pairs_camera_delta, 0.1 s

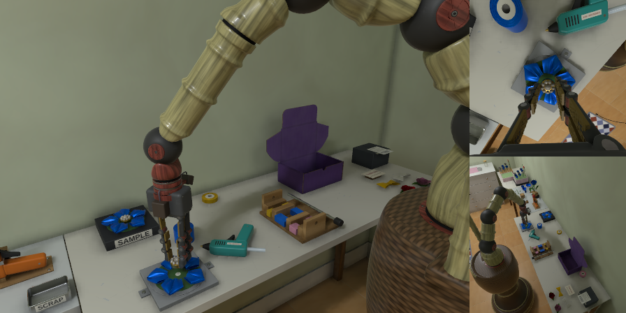R -142 237 785, 4 94 35, 93 9 -35, 32. Base. Camera 564, -3 -94 -35

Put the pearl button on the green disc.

position x=+0 y=+12 z=+5 grip=-4 | base forward=+0 left=+0 turn_left=+0.0
